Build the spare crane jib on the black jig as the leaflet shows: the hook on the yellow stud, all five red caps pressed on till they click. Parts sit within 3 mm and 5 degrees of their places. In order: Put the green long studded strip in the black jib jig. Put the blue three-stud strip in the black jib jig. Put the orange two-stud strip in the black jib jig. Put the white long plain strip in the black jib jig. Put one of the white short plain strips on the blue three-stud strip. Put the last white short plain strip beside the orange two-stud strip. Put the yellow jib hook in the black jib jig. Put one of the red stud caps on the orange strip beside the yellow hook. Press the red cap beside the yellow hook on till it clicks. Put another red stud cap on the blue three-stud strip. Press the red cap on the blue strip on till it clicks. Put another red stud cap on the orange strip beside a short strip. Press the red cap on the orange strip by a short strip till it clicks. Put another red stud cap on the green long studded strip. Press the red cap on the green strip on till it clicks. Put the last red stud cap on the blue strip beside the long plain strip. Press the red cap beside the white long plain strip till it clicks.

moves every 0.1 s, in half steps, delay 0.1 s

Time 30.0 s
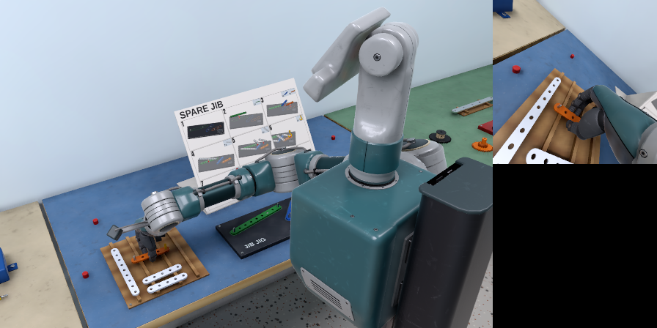C532 R441702463500600500449500586015t515532625i523562625m507561625r490540561l479539556e527654484

R504440499
R512426504r499501499l500501499
R532434514500496500500
R560456529500494500500
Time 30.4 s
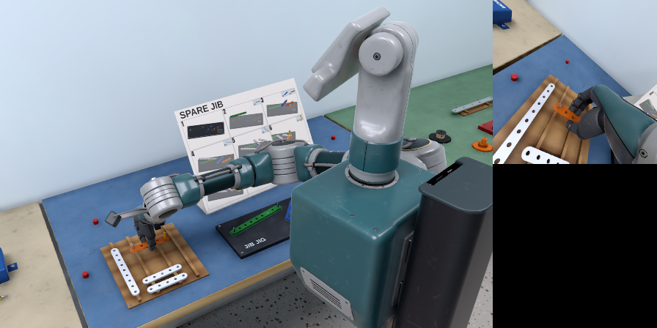C532 R442691463499600500449500586015t515532624i523562625m506561625r490541560l479540554e527649486

R584480539500492500500e576496562
R597494544500490500500e591498563
R601498546499490498500e599500557
R601500546499490498500e606500549
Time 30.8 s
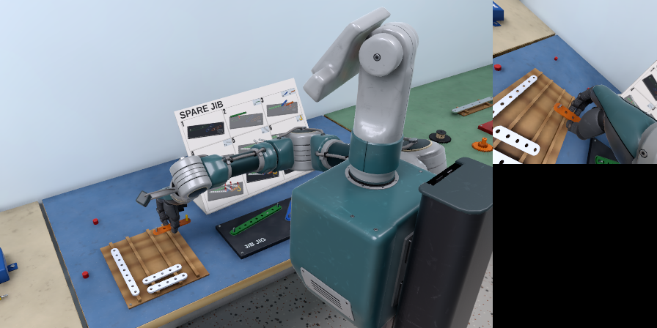C532 R458685471499600500444499583015t515532624i523562625m506561625r490541559l478541554e541647498

R599500545499490498500e612496543
R598500545500488497500e620492537
R600500544502488499500e626488528
R600500544500490500500e632482519
